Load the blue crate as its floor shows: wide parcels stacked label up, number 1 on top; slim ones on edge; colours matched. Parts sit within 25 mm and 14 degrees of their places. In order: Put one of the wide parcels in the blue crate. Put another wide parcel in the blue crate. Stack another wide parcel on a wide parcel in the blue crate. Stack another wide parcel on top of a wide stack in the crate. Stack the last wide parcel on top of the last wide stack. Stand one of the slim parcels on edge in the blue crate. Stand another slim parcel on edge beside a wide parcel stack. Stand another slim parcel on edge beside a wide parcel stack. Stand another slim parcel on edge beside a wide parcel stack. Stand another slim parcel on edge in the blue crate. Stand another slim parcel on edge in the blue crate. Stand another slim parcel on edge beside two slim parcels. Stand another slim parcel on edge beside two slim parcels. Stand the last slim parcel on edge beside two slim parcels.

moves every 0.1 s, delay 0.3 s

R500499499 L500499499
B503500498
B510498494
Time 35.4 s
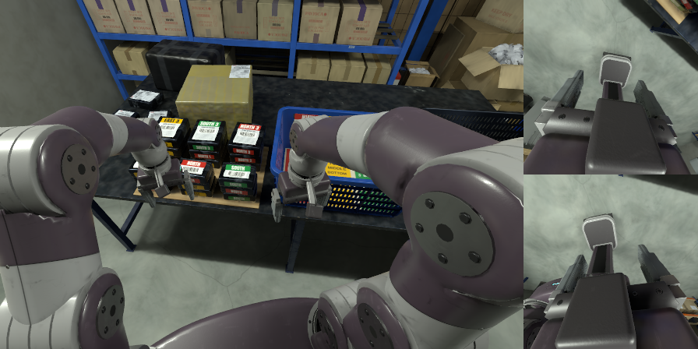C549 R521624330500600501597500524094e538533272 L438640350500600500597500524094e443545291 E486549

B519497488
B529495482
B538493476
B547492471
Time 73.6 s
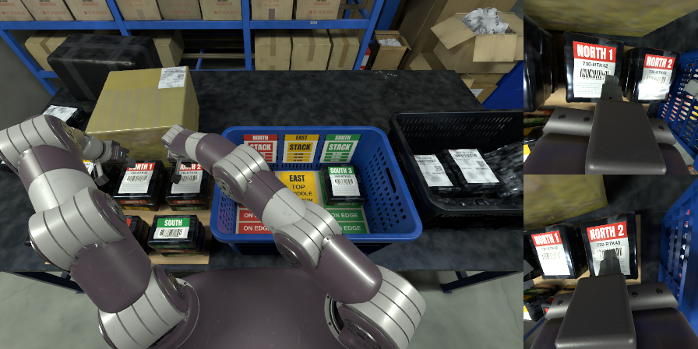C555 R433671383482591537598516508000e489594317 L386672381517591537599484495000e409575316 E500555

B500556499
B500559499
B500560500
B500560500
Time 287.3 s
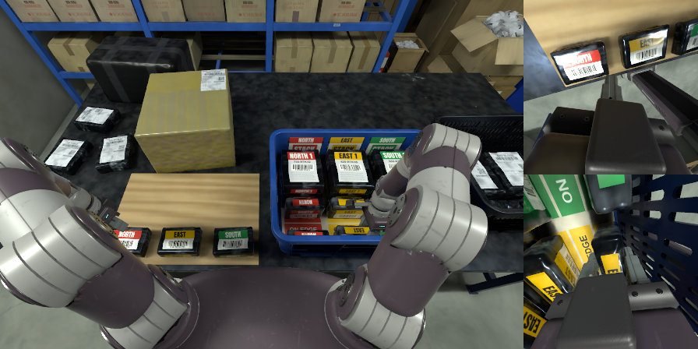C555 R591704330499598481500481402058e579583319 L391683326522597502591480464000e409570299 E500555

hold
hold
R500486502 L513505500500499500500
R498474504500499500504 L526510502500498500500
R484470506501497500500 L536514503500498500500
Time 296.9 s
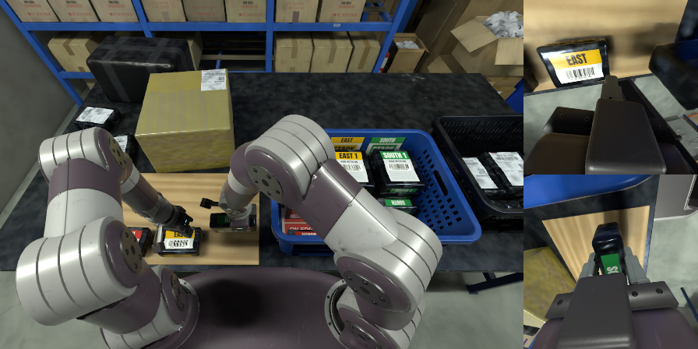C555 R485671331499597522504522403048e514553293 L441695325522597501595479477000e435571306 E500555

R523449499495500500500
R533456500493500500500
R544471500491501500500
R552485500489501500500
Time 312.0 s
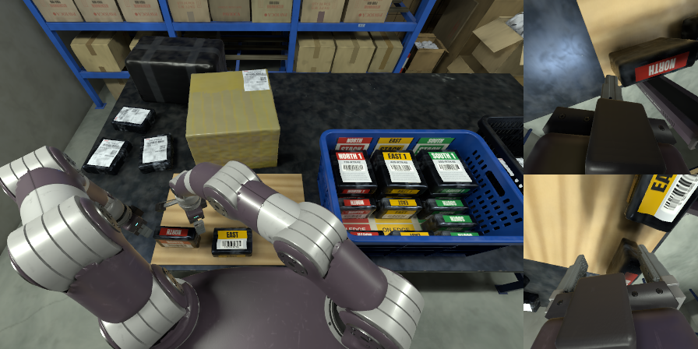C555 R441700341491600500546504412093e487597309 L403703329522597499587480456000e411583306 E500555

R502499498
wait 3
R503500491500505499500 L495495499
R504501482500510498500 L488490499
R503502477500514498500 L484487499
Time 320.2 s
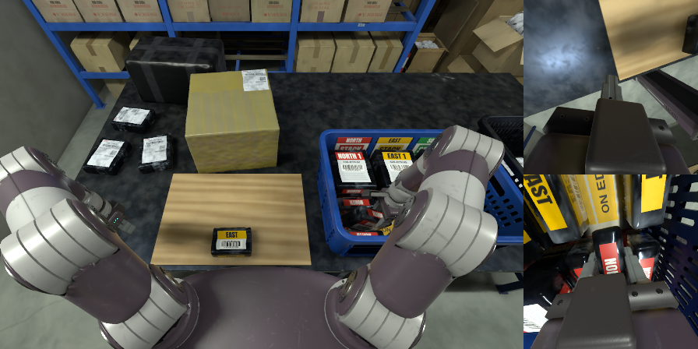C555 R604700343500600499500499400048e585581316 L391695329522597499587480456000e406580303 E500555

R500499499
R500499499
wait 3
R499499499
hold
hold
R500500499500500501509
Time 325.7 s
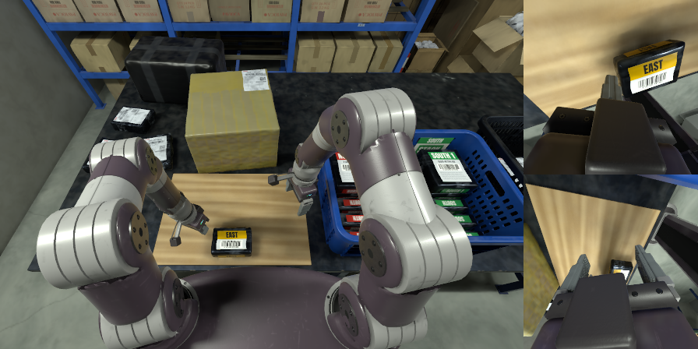C555 R522680347495600500536502407085e532563315 L449708333522597500590479460000e440585314 E500555

R456536502501494502500
R457534502501493502500
R464528502501494502500
R475520501501496502500
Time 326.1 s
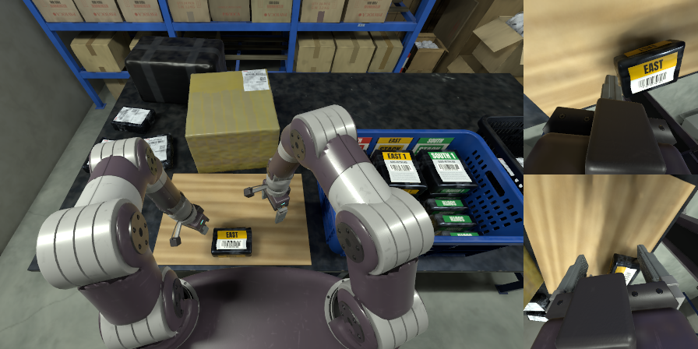C555 R503695348493600500545503411092e519578320 L450708333522597500590479460000e440585314 E500555

R487510500
hold
hold
hold
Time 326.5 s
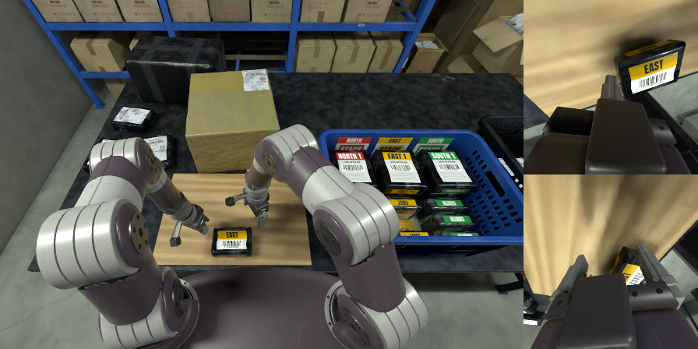C555 R490706349492600499551504414092e512587322 L450708333523597500589479460000e441585314 E500555

R500500499
hold
R499504498 L502504499
R496513497 L503513499
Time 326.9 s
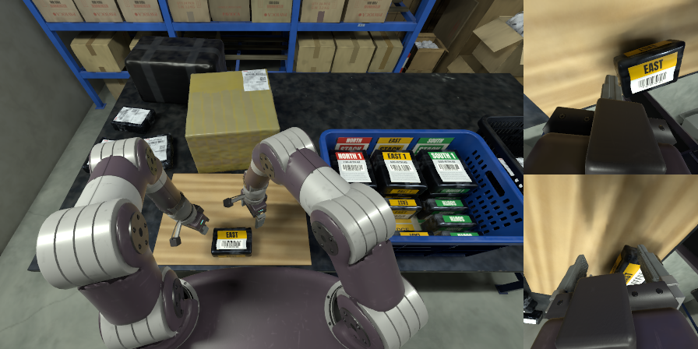C555 R490706349491600500551505414092e512587322 L450708333523597500589479460000e440585314 E500555

R495521497 L503520499
R497524498 L502523500
R498521499 L502521500
R498516499 L503516499
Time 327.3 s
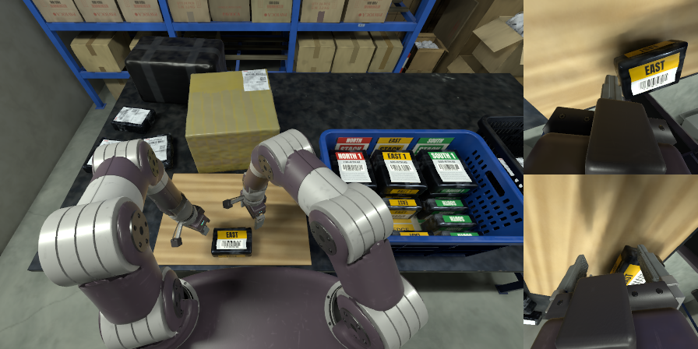C555 R488710349491600500551505414092e510592322 L450712333523597500589479460000e441590315 E500555

R497509499 L505509499
R497503499 L506503499
R497500499 L504500499
hold
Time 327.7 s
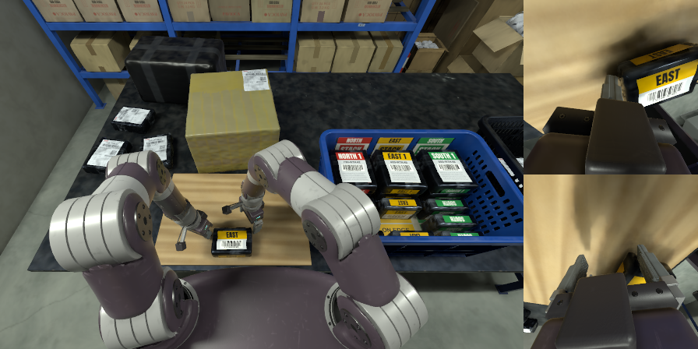C555 R487719348491600500551504414092e509599323 L451721333523597500589479460000e441597316 E500555

L503500499
hold
hold
R499487500 L503487499
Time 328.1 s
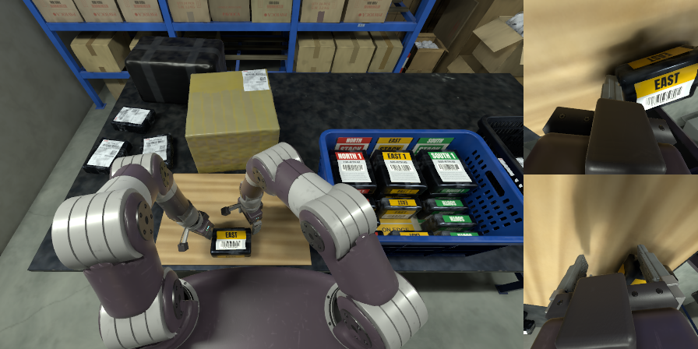C555 R486719349492600499552504415092e508599323 L452721333522598500590480461000e442597316 E500555

R499474500 L502474498
R498466500 L502467497
R499465497 L503466495
R499469492 L504470490
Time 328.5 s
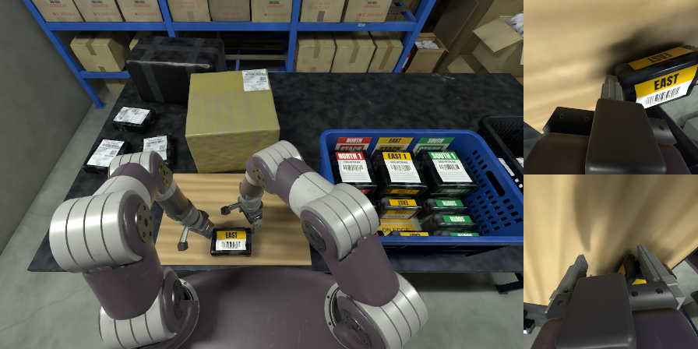C555 R487714348492600500552504415092e509595322 L452716333522598501590480461000e442592314 E500555

R499476487500502500500 L503477485
R499484488 L503485486
R499491491 L502492490
R500496495 L502496494
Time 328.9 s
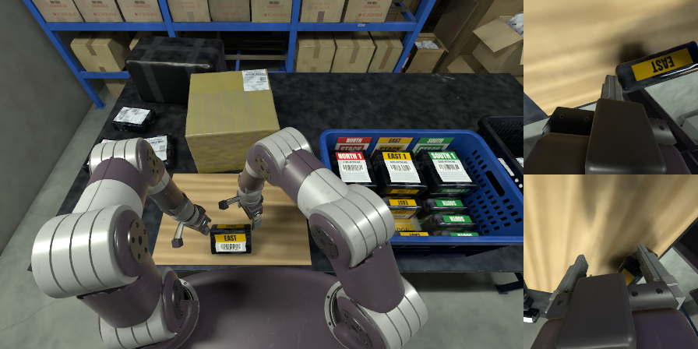C555 R487702345492600500552504415092e509583319 L451704330521598501590481460000e442581310 E500555

L501498496
R501498499 L501499497
R501499498500501501500
R503499498 L498499498
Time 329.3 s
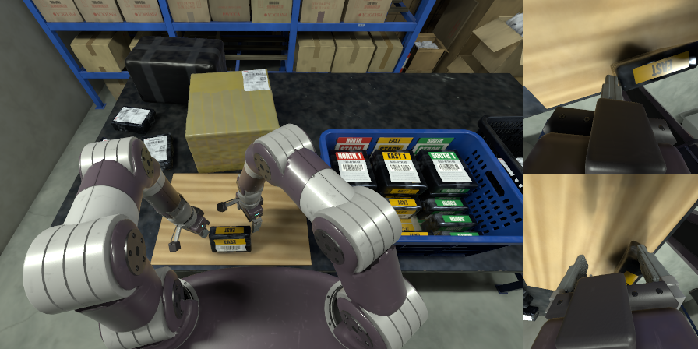C555 R487701343492600500552504414092e509581317 L451703327522598500590480461000e442579309 E500555

R505499498 L496499498
R505499499
hold
hold
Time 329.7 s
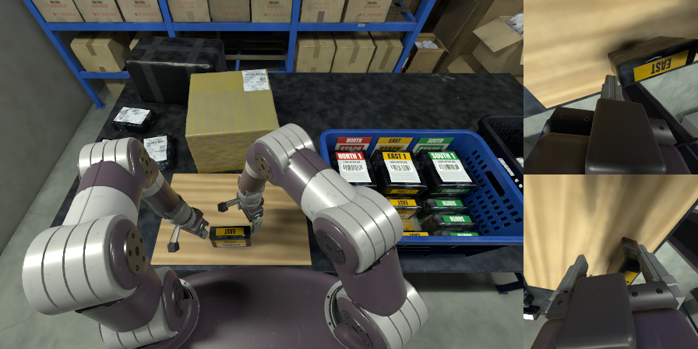C555 R488700343491600500551504414092e510581317 L450703327523597500589479460000e441579309 E500555

hold
R503500491500504499500 L494495499
R504502483500510498500 L488491499
R503502477500514498500 L484488498
R501502477499516498492 L483488498
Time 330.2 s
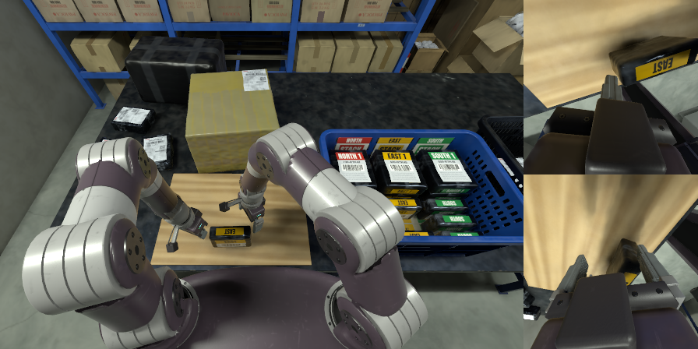C555 R488700343492600500550504414092e510581317 L450703327523597500589479460000e440578308 E500555

R494503482499516497500 L487490498
R486504488499516497486 L491493499
R481503492500517497500 L493494500
R482502493500517497496 L494495499
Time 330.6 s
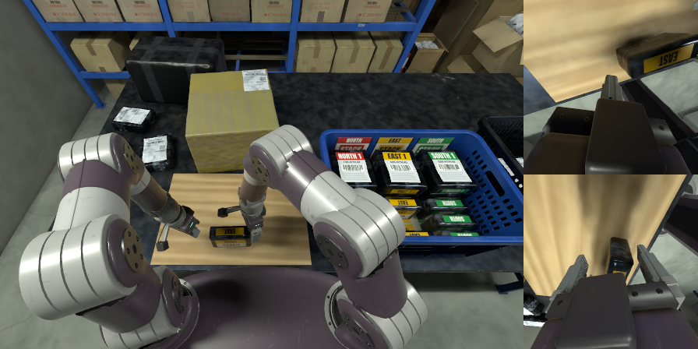C555 R489702334495600501531502405084e506580314 L443698327523597501589479460000e436574307 E500555

R486501493500513498500 L495495498
R490501494499509499500 L497496498
R495500497500505500500 L499498499
hold
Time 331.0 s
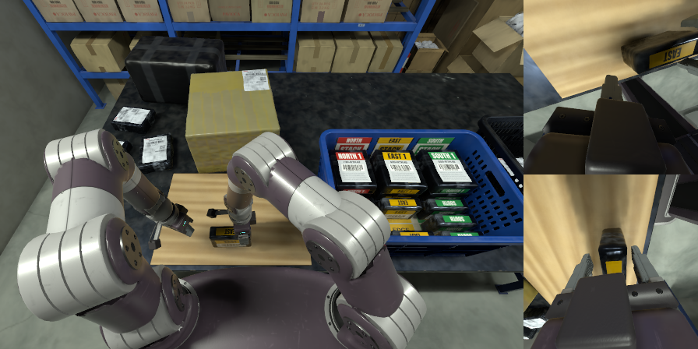C555 R481703330500600501508501400072e500582311 L440696327523597500589479460000e434573306 E500555

hold
R501499499500500500472
hold
hold
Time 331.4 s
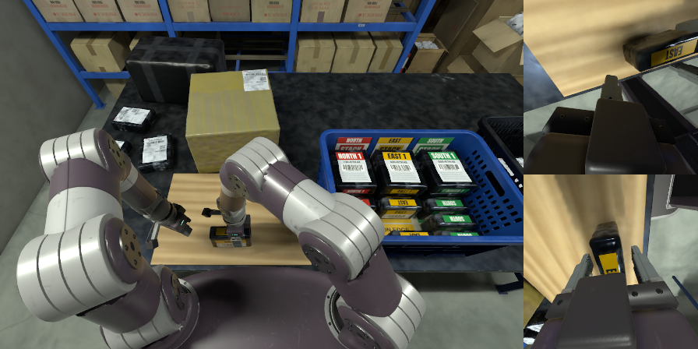C555 R479704330500600500502500400072e499582310 L439695327523597500589479460000e434572306 E500555

hold
hold
R501499499500500500495
hold
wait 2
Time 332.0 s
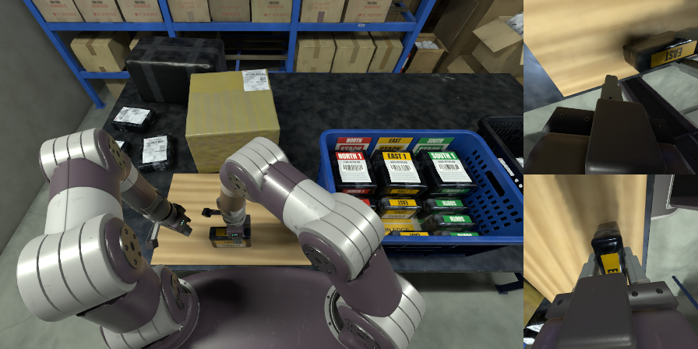C555 R479704329500600500502500400048e498582310 L439695327523597500589479460000e434572306 E500555

hold
R502499500
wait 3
R504483500503500500500
R509467502507500500500
R521458504511500500500
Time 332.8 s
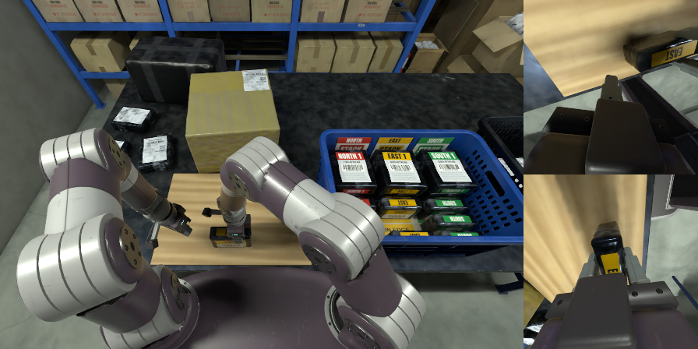C555 R479704330500600500502500400048e499582310 L439695327523597500589479460000e434572306 E500555

R532457504512500500500
R540459503508500500500e538466480
R544461502502500500500e539467486
R545462502496500499500
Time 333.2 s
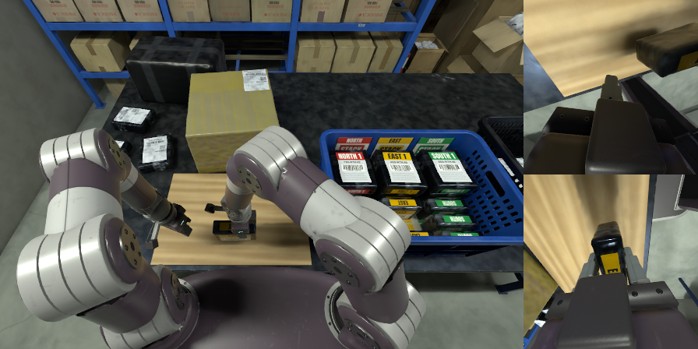C555 R487688331500599514502514401048e507568303 L439695327523597500589479460000e434572306 E500555

R544462502492501499500
R543464500491501500500
R543463500492500500500
R544462500494500500500
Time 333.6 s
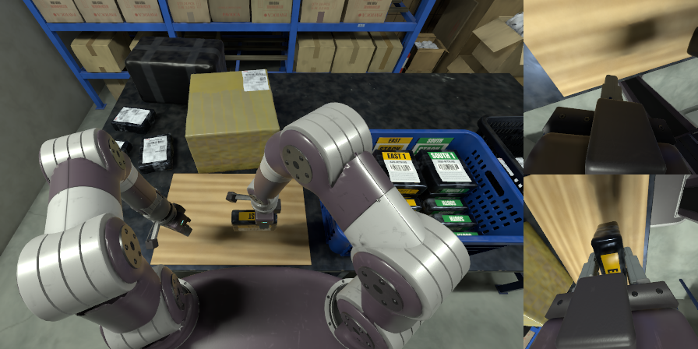C555 R505672333500599511502511401048e522553301 L439695327523597500589479460000e434573307 E500555

R545462501496500500500
R545463502498501499500
R545464502498501499500
R547468503
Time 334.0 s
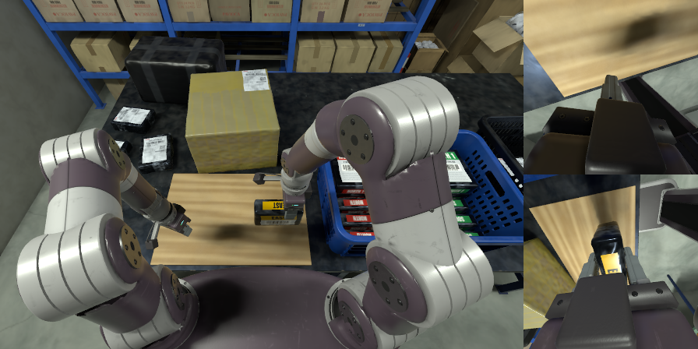C555 R521659333499600502502502400048e534545296 L439695327523597500589479460000e434573306 E500555

R551474503
R554482503
R556489503
R557495504501500499500
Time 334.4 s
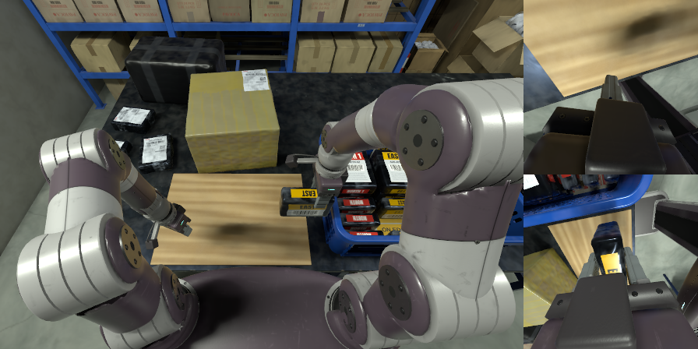C555 R544644335499600500501500400048e546537286 L439695327523597500589479460000e434573307 E500555

R557498505
R557502504503500500500
R557506504506501500500
R556512505508501499500
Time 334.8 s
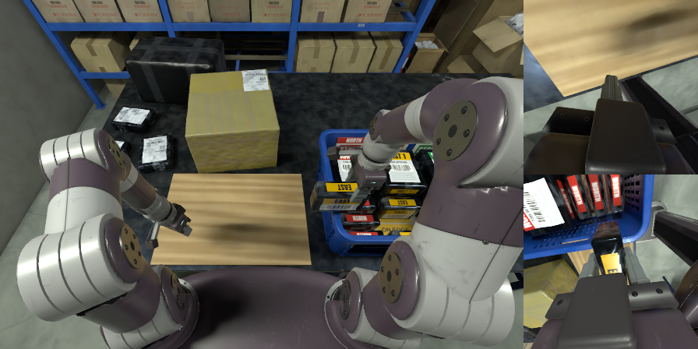C555 R567641337499600500501501400048e554538287 L439695327523597500589479460000e433573307 E500555

R554518505510500499500
R550525505511500499500
R548529505510500499500
R548530505509500499500
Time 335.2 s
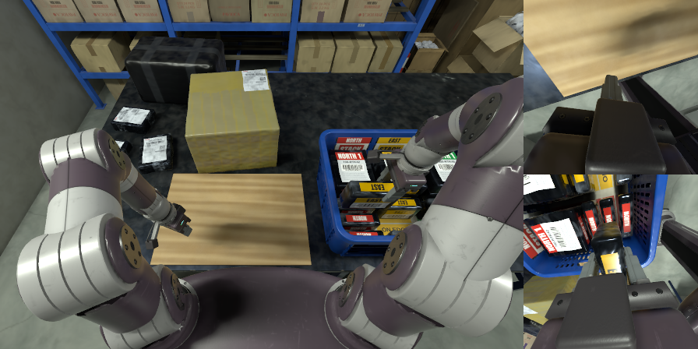C555 R591647339499599511500511401048e565541291 L439695327523597500589479460000e433573307 E500555

R548530504507501499500
R547531503504501499500
R546533502
R543536501497500499500
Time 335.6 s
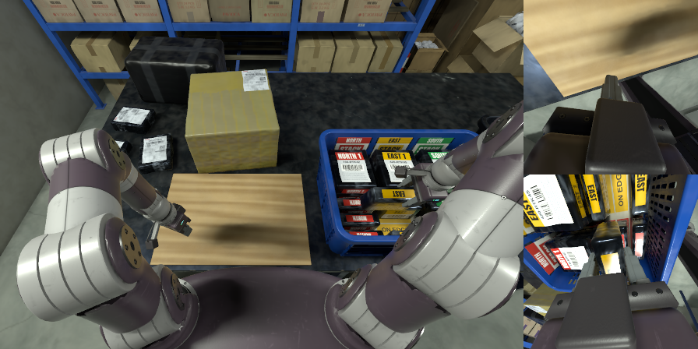C555 R611660342499597523500523403048e580551296 L439695327523597500589479460000e433573306 E500555

R538540499491500499500
R531545498486500499500
R525547497485501499500
R517540497489501499500
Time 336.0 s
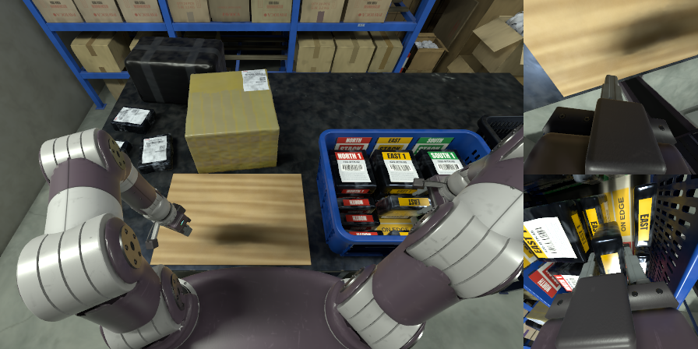C555 R629675343499598518500518402048e595567303 L438695327523597500589479460000e433573307 E500555

R510529498493500499500
R504515498
hold
hold
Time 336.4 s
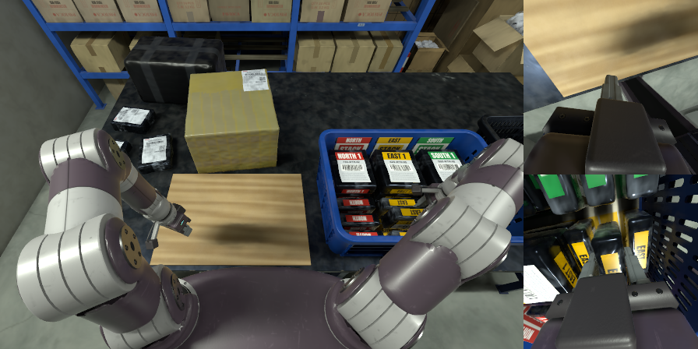C555 R637693341499600500500500400048e601585310 L438695327522597500590479460000e433573306 E500555

hold
hold
hold
R498498500
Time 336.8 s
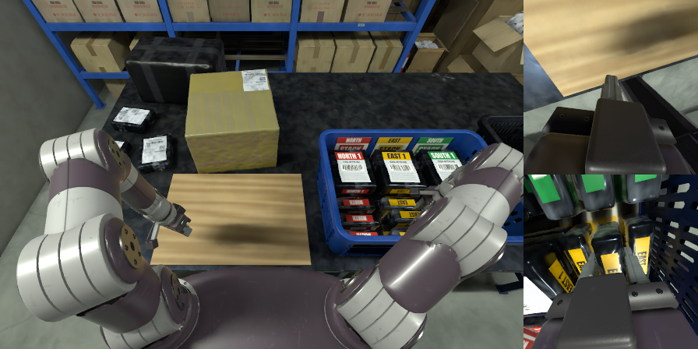C555 R638694342500600500500500400048e602586310 L438695327522597500589479460000e433573306 E500555

hold
hold
hold
R499508500500500501500
R499518501500500502500
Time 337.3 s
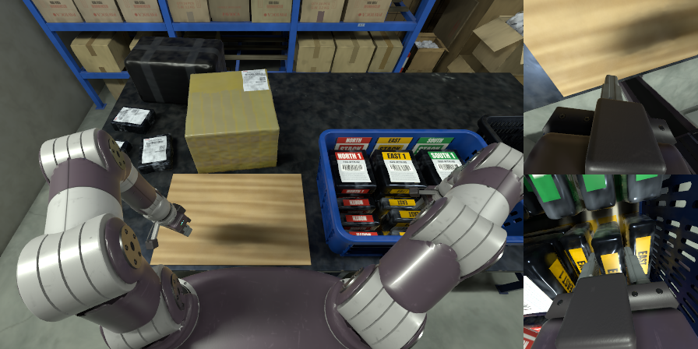C555 R637694342500600500500500400048e602586310 L438695327522597500589479460000e433573306 E500555

R499521500
R500518499
R499511499
R498505499500500500510
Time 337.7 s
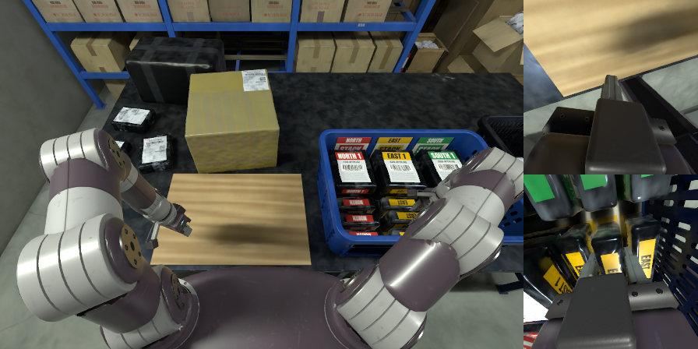C555 R637701342498600499500499400048e603592311 L438695327522597500589479460000e433573306 E500555

R498502499500500500504
hold
hold
hold
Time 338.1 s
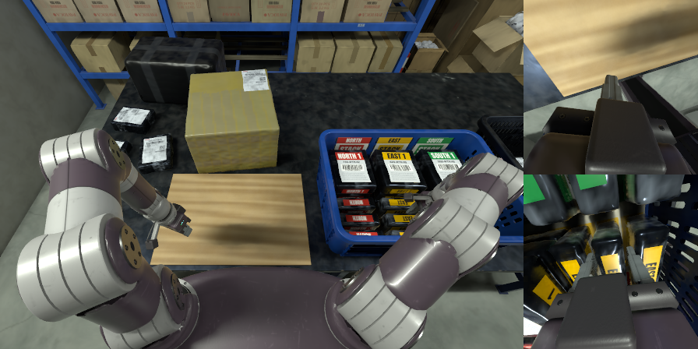C555 R637704342498600500500500400058e604595312 L439695327523597500589479460000e433573307 E500555

hold
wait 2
R500486499 L500485499500500500540
R500473499 L500472499500500500540
R500466499 L499469498500500500540
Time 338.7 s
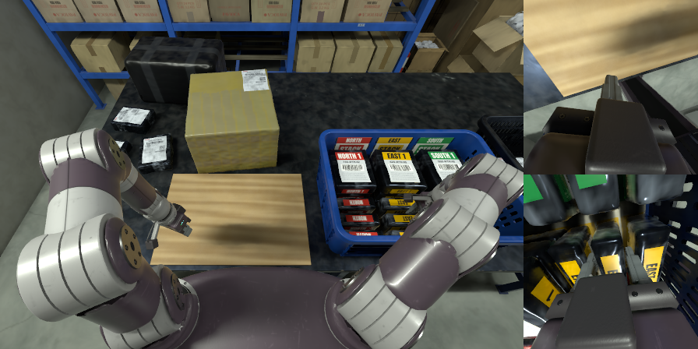C555 R637704342498600500500500400052e604595312 L439695327522597500589479460000e433573306 E500555

R499466499500500500508 L499475498500500500540
R499462499 L499485499500500500538
R499457500500500501522
R499451500
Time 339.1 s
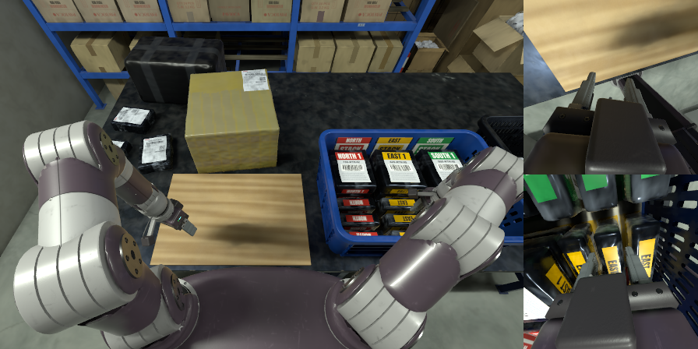C555 R637694342499600500500500400052e602585310 L439685327522598500590480460070e435563302 E500555

R499447499499500500514
R499445498
R499446499500500500506
R499457499 L499499499
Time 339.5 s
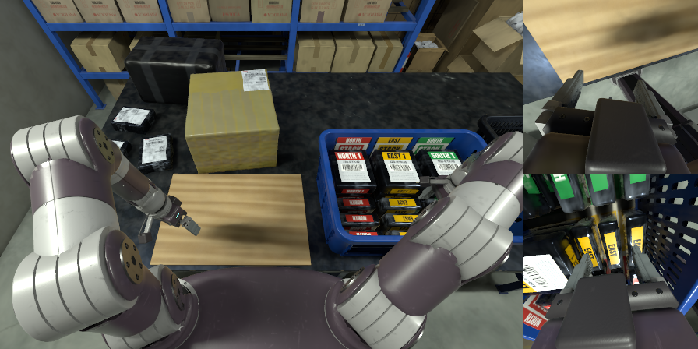C555 R637675342498600500500500400087e597572306 L439683327522598500590480460093e435562301 E500555

R500469499
R500484499
hold
R499499499
